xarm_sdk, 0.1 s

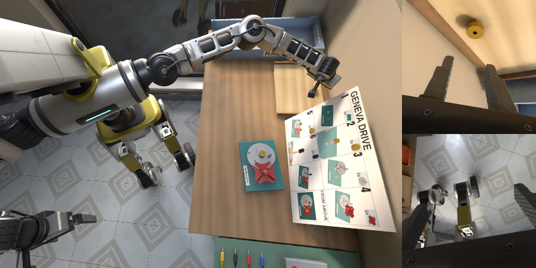R 344 -211 235, 0 0 -100, 0 -100 0, 110. L 201 832 88, -15 50 -85, -96 -28 0, 40. Base. Camera 497 197 824, -39 8 -92, 42 90 -10
right.set_servo_cartesian([343.9, -210.9, 234.9, -180.0, 0.0, 0.0])
right.set_gripper_position(850)
left.set_servo_cartesian([201.5, 832.4, 88.1, 179.8, 31.7, -73.8])
left.set_gripper_position(307)
base.move(0.0, 0.0, 0.0)

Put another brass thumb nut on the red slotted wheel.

right.set_servo_cartesian([343.8, -211.1, 234.9, -180.0, 0.0, 0.0])
left.set_servo_cartesian([202.4, 832.3, 82.5, 180.1, 32.3, -73.5])
